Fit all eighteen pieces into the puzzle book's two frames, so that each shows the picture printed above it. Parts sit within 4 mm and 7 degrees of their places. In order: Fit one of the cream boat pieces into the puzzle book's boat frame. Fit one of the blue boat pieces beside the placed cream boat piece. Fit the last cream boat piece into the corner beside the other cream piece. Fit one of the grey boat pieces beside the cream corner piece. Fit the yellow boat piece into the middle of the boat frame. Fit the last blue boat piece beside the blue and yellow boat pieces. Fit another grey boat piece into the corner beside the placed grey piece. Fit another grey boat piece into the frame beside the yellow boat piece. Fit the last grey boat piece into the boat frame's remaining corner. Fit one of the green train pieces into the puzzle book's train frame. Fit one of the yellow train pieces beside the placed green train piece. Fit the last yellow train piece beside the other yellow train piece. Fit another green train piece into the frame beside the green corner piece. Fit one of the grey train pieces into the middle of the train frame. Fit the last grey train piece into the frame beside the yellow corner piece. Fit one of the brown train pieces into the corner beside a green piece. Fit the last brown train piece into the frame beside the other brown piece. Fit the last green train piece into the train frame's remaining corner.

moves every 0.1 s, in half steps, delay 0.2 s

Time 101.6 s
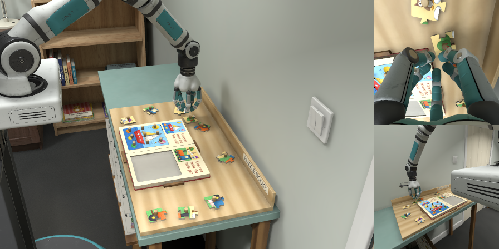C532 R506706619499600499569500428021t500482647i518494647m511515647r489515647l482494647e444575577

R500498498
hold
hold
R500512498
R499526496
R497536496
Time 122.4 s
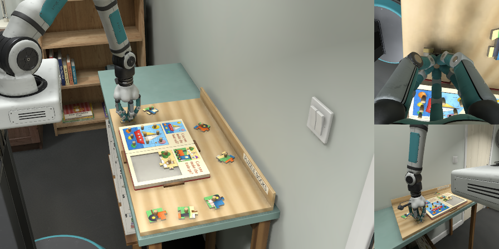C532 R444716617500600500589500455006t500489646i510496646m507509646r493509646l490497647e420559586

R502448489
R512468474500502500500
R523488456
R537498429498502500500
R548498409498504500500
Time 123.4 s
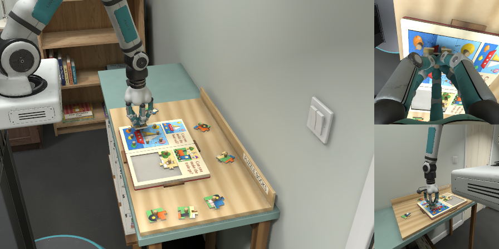C532 R462706585499600501587501451006t500490646i510496646m507509646r493509646l490497646e428550563

R557500391498504498500
R557498391500504498500i478508484l525506481
R557498391500504500500
R559500391498504500500
R558500393498504498500
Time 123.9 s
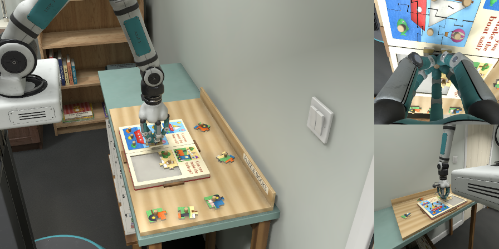C532 R478706555500600501585501448006t500490646i510496646m507509646r493509646l490497646e437551545

R551500403498504498500
R543502418
R531508442498502500500
R519514465
R510518484
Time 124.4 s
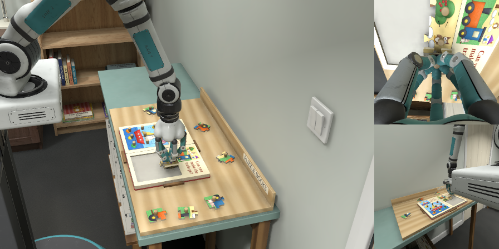C532 R490708531500600501584501445006t500490646i510496646m507509646r493509646l490497646e442555531

R501520496
R500514500
R498510500
hold
R498502498
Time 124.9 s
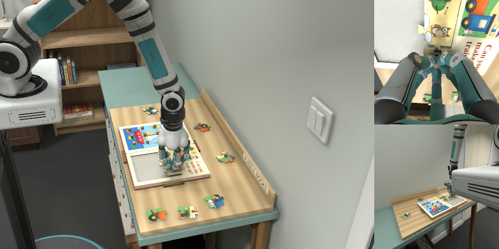C532 R492712529500600500584500445006t500490646i510496646m507509646r493509646l490497646e446559530

hold
Rm484479481r514481484
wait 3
R498498500
hold
R498498500
hold
hold
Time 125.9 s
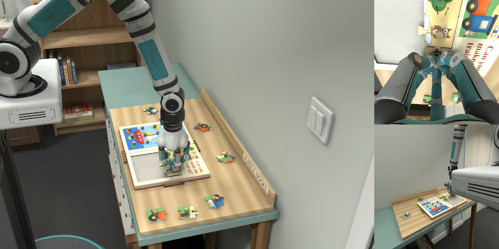C532 R492713529500600500583500445006t500490646i510496646m506509646r494509646l490497646e446559530

R498500500500502500500
R498502498500504500500
R498506498
R498508498
R498508500
R500506500
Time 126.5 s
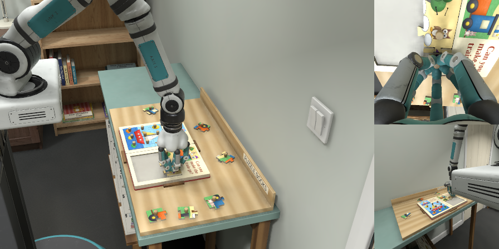C532 R491714529500600500582500443006t500490646i510496646m506509646r494509646l490497646e447560530

R500504498
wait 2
R498498500t500513492i483507489m488483486r510485489l520504487
Rt500504498i494502497m496494496r504495497l507502496
Rt500499500i500499500m500501500r500501500l499500500
R498498498i501500500
Rt500500499m500500499r500500499
Rt500500499i500500499m500500499r500500499l500500499
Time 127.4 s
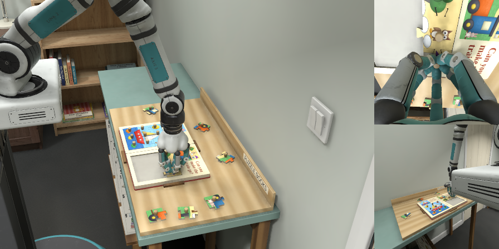C532 R491715529500600500583500443010t500487647i512496647m508511647r492511647l488496647e447561530

Rt500497499i502499499m501502499r498502499l498499499
Rt500494500i506498500m504505500r496505500l494498500
Rt500494500i507498500l494498500
Ri504499501r498503501
Rm501501500l498499500
R500496498
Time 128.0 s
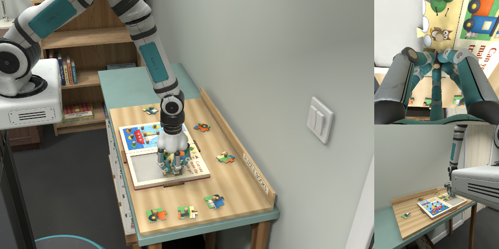C532 R491715529500600500583500443022t500481646i518494646m511515647r489515646l482494646e447561530

R500482498t500500501
R498468498
R498460498
R501460492500498500500
R506476473500490500500
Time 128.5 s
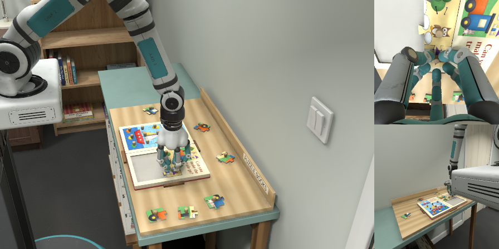C532 R491709529500600500583500444022t500481647i518494647m511515646r489516647l482494646e444557530

R510492450500480500500
R520498422500468500500
R524498399500458500500
R526500386500452500500
R527500382500452500500
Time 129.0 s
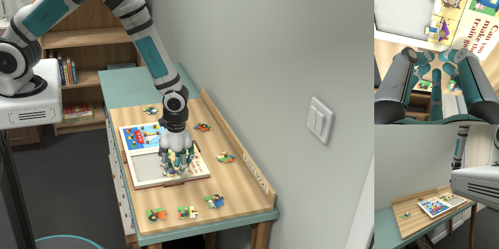C532 R496706512500600500594500465022t500481647i518494647m511515646r489516647l482494646e443557521

R523498393500456500500
R519498408500462498500
R514498435498472498500
R508498462498482500500
R502498486
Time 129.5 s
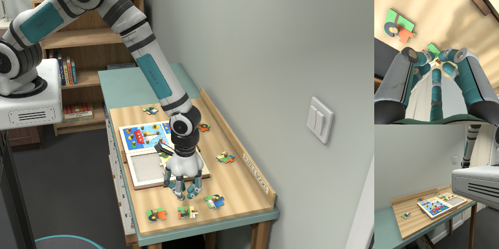C532 R502706485500600501600500502022t500481647i518494647m511515646r489516647l482494646e444562507

R499498496
hold
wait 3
R498498502
hold
hold
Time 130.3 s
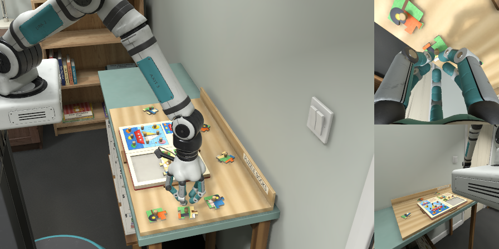C532 R502706483500600500600500505022t500481647i518494647m511515646r489516647l482494646e444563506

hold
R498512500
R498526500
R498536500
R498540500
R498532500
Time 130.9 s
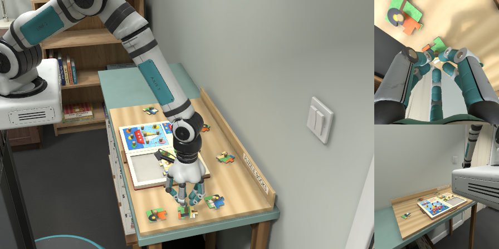C532 R502710483499600500600500505022t500481647i518494647m511515646r489516647l482494646e447567505

R496522501t500502500i498501500m499499500r501499500l501501500
R496512501t500506500i495502500m497496500r503496500l504502500
R498504500
R500500500t500506500i495502500m497496500r503496500l505501500
Rt500506500i495502500m497496500r503495500l505501500
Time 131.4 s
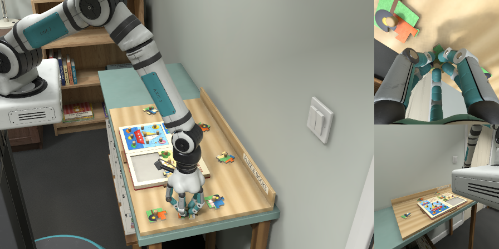C532 R502718483500600500600500505017t500484647i516495647m510513647r490514647l483495647e449571504

Rt500506500i495502500m497496500r503496500l505501500
Rt500501499i494502499m498497500r501499499l505502500
Ri493502500m500500499l501500499
R498496500t500510494i489503493m493490493r507490493l510503493
R498480500t500517491i480506486m488483487r513482487l519506487
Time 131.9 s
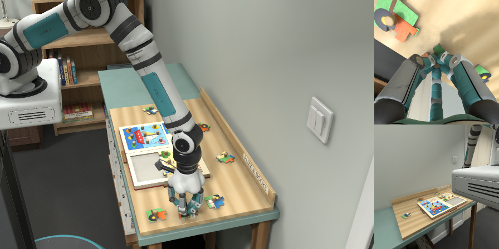C532 R502718483500600500600500505010t500488648i511497648m508511648r492511648l488496648e449571504

R496460501t500521487i474508478m484477481r517477481l525508481
R496448503t500520488l524508483
R495450507500498500500
R488468524i475508480m485479482r516478482
R477488546500496500500
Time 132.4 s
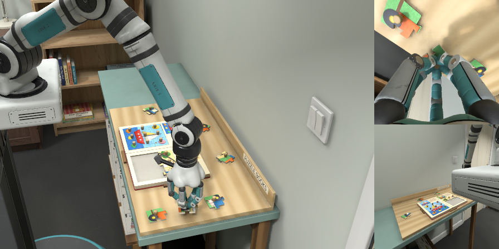C532 R502709484500600500600500506006t500491647i510497647m507510647r493510647l490497646e445564506

R467496572500494500500
R456498592500492500500
R452498603500492500500
R449498608500492500500
R449498610502490500500
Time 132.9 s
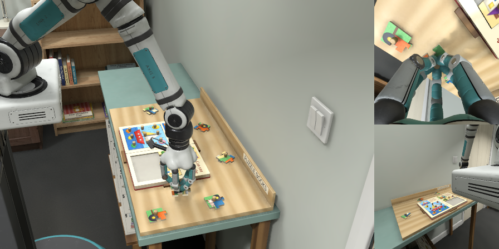C532 R494707502500600500599500511006t500491647i510498647m507510647r493510647l490497646e442556517

R449498610502490500500
R449498610500492500500
R451498607500492500500
R455500597502492502500
R461502581502494502500
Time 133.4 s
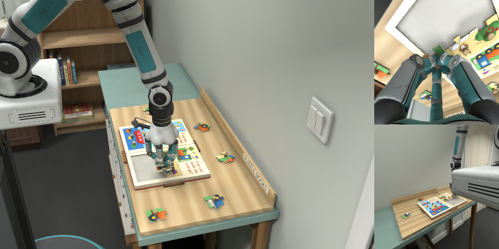C532 R481706533500600499598500519006t500491647i510498647m507510647r493510647l490497646e438551535

R473508557502496500500
R483514533502496500500
R492518513
R498520502
R500516498
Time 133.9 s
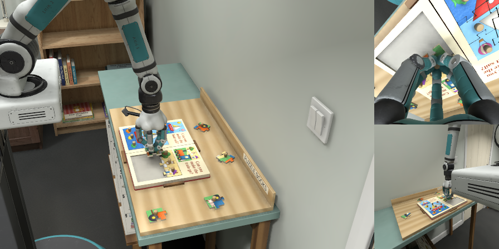C532 R473709550500600499597500524006t500491647i510498647m507510647r493510647l490497646e438552543

R498510498
R498504498
Rt500519488i474508480m484478481l522509484
R500500498
hold
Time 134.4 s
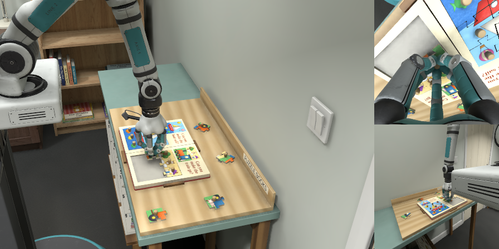C532 R473712550500600500597500524006t500491647i510498647m507510647r493510647l490497646e440554544

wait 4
R499498496
hold
R497500496
hold
hold
